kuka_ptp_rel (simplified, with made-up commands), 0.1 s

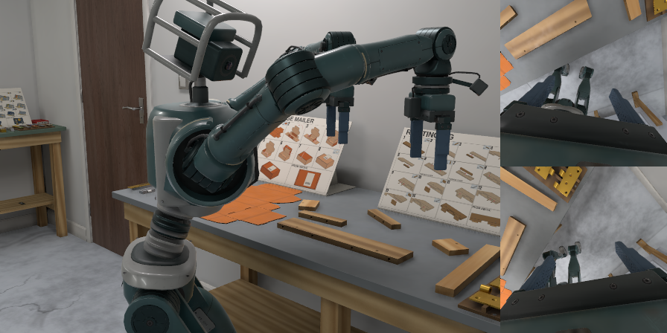R joints 144 47 -128 84 -57 99 -152, 461 -322 337, 0 -1 -100, 0 -100 1, 110. L joints 126 8 -87 88 -55 98 -94, 350 -42 338, 0 0 -100, 3 -100 0, 100. Torso joints 358. Base. Camera 55 -1322 542, 7 98 -21, 100 -7 -1

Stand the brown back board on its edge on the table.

L: PTP_REL {A1 -0.24, A2 2.15, A3 -1.40, A4 2.83, A5 -0.28, A6 -1.49, A7 4.90}
L: GRIP(98.0)
